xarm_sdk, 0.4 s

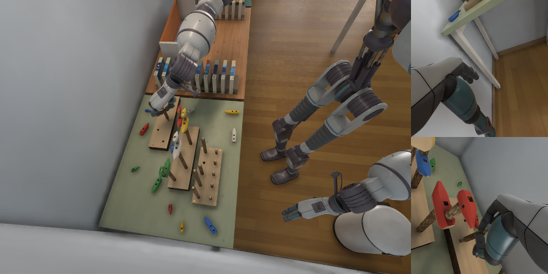R 716 -179 865, 15 -21 -97, 95 31 8, 2, tips 24 40 133, 27 70 135, 9 56 79. L 249 382 652, 0 0 -100, -100 0 0, 119, tips 21 14 152, 30 -130 154, 6 -130 154. Base. Camera 618 406 1627, -6 -46 -89, -96 27 -8
right.set_servo_cartesian([715.8, -179.1, 864.9, 175.4, 14.4, 107.0])
right.set_gripper_position(15)
right.move_thumb(24.0, 40.3, 132.9)
right.move_index(27.3, 69.9, 135.3)
right.move_middle(8.6, 55.6, 78.8)
left.set_servo_cartesian([249.3, 382.3, 652.3, 180.0, 0.0, -90.0])
left.set_gripper_position(850)
left.move_thumb(21.4, 13.6, 151.9)
left.move_index(29.9, -129.6, 153.6)
left.move_middle(5.8, -130.2, 154.5)
base.move(0.0, 0.0, 0.0)

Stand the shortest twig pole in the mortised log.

right.set_servo_cartesian([714.1, -178.5, 854.1, 174.2, 14.8, 104.4])
right.set_gripper_position(0)
right.move_thumb(24.4, 45.8, 130.9)
right.move_index(28.3, 64.4, 132.7)
right.move_middle(8.6, 55.7, 78.7)
left.set_servo_cartesian([249.2, 382.2, 652.4, 180.0, 0.0, -90.0])
left.move_thumb(21.4, 13.5, 151.9)
left.move_index(30.0, -129.5, 153.6)
left.move_middle(5.8, -130.1, 154.5)
base.move(-0.1, 0.1, 0.0)
